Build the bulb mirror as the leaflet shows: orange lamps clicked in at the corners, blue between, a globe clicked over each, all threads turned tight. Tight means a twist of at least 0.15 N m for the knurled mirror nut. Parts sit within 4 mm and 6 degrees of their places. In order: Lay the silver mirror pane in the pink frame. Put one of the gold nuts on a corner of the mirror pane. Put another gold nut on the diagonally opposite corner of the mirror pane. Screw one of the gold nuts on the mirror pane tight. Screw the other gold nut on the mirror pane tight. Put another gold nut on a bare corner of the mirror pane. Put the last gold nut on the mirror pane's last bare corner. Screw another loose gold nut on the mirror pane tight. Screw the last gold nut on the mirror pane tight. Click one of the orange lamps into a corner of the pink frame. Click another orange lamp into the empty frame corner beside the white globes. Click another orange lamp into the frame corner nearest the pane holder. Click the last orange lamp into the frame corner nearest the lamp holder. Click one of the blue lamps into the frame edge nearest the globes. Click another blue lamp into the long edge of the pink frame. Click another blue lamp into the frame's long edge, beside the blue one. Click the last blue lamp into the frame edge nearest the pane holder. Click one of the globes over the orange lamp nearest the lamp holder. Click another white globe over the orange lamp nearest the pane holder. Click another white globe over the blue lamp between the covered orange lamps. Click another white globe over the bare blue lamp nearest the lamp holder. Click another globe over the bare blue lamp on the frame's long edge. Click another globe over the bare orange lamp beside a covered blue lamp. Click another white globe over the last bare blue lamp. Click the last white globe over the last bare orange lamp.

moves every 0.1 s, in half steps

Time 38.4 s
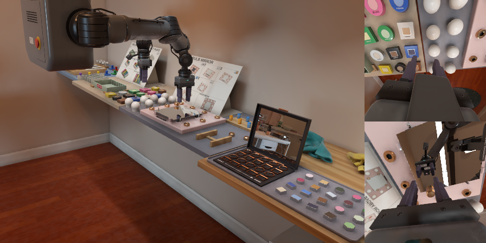C520 R511621653501600500419501441041e492527586 L450608705500600500537500407043e379526702

R564500429499464502500
R566502428500464500500
R567500426500466500500e542476441
R565500427500466500500e536474444
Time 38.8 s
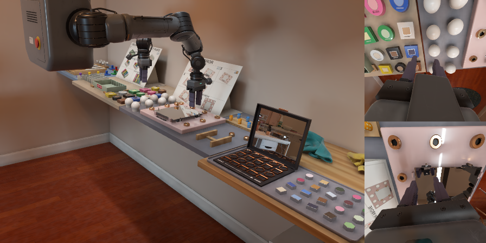C520 R526621637500600500439500421041e503522572 L450608706500600500537500407043e379526702

R564500429500464500500
R565500427500464500500
R566500428500464500500e528500445
R566500428500464500500e526512445
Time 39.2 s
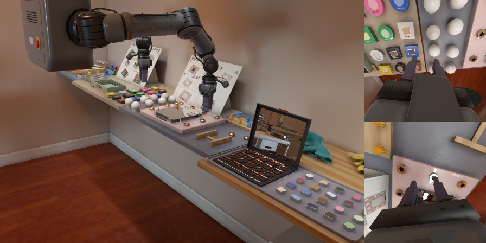C520 R540621620500600500464500407041e510519560 L450608706500600500537500407043e379526702

R566500428499466502500e522510452
R566500428500466500500e518508455
R565502430500464500500e515510460
R565506430498464499500e512512468
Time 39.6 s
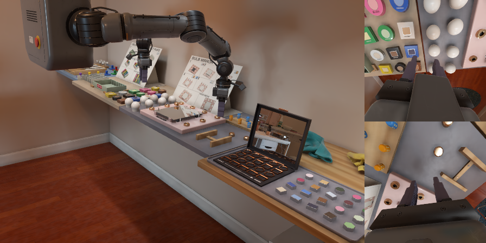C520 R555621604500600500490500400041e514522549 L450608706500600500537500407043e379526702

R560522431498464499500e508526475
R552536440500464500500e503534483
R534548462500470500500e500538500
R515548486500480500500e497538510
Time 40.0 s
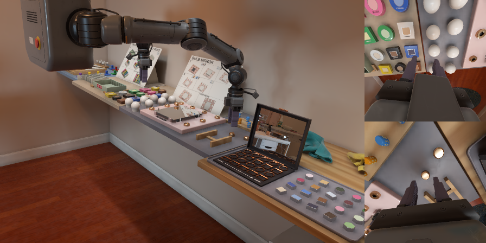C520 R566627592500600500514500401041e515528546 L450608706500600500537500407043e379526702

R504530498500488500500e494522506
R501508498
hold
R500502500
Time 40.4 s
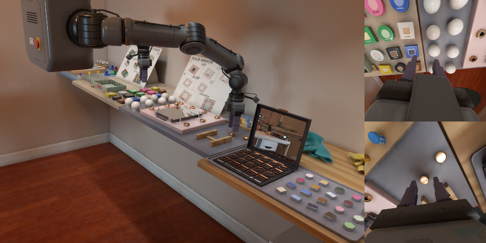C520 R567632591500600500521500402041e514531547 L450608706500600500537500407043e379527702

hold
hold
R498518503
R497536505
